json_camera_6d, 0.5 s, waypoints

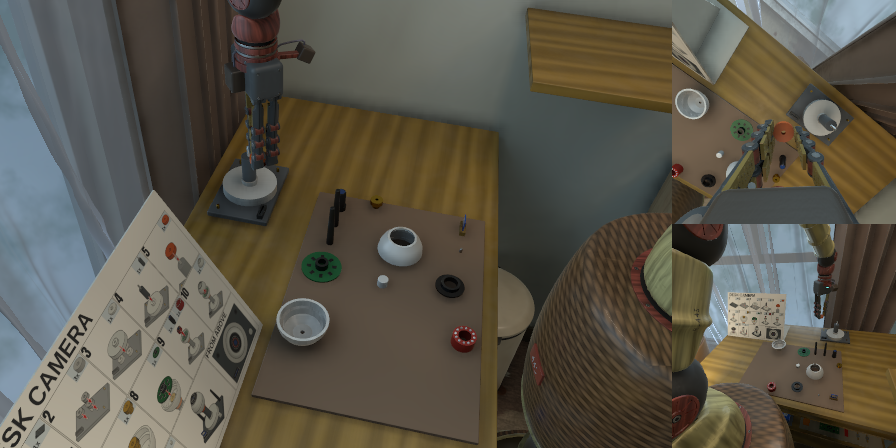R -130 -127 1036, -6 73 69, -47 -63 62, 31. Camera 829, 6 -72 -69
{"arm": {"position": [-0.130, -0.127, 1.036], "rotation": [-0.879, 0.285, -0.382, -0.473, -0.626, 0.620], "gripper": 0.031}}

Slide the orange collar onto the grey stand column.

{"arm": {"position": [-0.164, -0.181, 1.128], "rotation": [-0.662, 0.487, -0.570, -0.747, -0.497, 0.442], "gripper": 0.020}}
